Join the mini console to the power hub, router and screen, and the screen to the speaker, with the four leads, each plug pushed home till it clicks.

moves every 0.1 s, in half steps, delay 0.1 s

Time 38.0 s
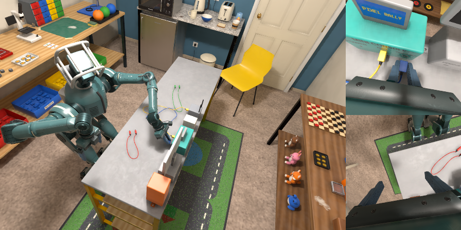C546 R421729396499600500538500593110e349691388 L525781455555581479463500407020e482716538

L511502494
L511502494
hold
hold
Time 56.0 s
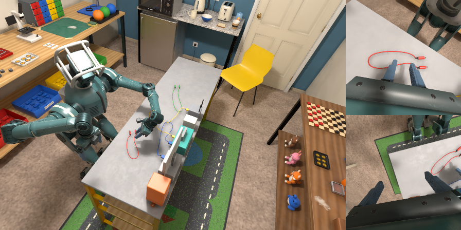C546 R421729396499600500538500593110e349691387 L467771458443582507513500599034e481733527

L473502533499572499500e483454466
L476502533500572500500e480448469
L479502533500572500500e479448470
L477506531500570500500e477448475
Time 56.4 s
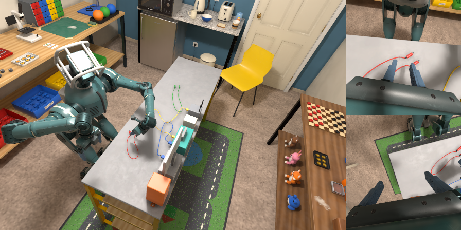C546 R421729396499600500538500593110e349691388 L462771465455582535562500579034e477723520

L477516531500566500500e483466486
L482528530500556500500
L489532523500536500500
L492530514
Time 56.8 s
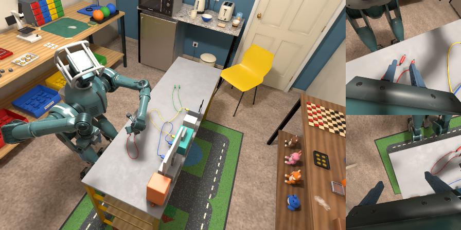C546 R421729396499600500538500593110e349691387 L458776471472582551588500548034e475720518

L496520507500502500500
hold
hold
hold
L497506503
